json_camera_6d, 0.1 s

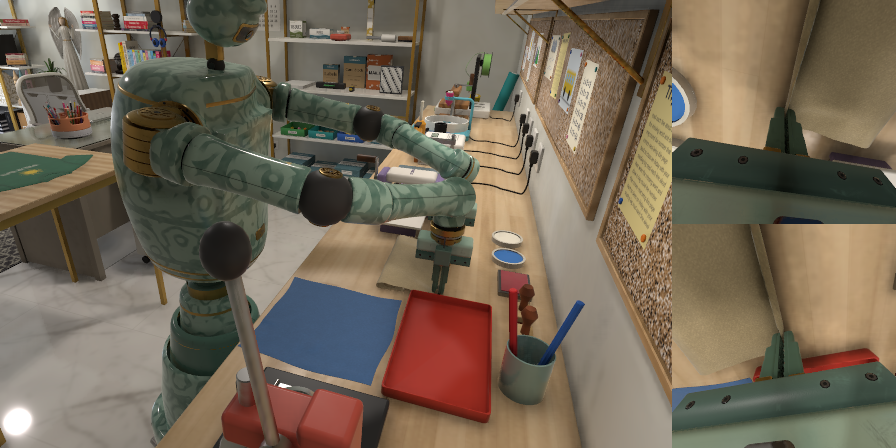R 225 137 937, -2 90 43, 95 15 -27, 3. L 287 56 1102, -3 90 43, -95 -16 28, 2. Base. Camera 1393, 2 -90 -44
{"right": {"position": [0.225, 0.137, 0.937], "rotation": [0.307, -0.404, 0.862, 0.951, 0.152, -0.268], "gripper": 0.003}, "left": {"position": [0.287, 0.056, 1.102], "rotation": [-0.320, 0.401, -0.858, -0.947, -0.160, 0.278], "gripper": 0.002}, "base": [0.000, 0.000, 0.000]}

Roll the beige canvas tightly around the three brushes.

{"right": {"position": [0.225, 0.138, 0.937], "rotation": [0.307, -0.401, 0.863, 0.951, 0.151, -0.268], "gripper": 0.005}, "left": {"position": [0.287, 0.056, 1.103], "rotation": [-0.320, 0.404, -0.857, -0.947, -0.160, 0.278], "gripper": 0.000}, "base": [0.000, 0.000, 0.000]}
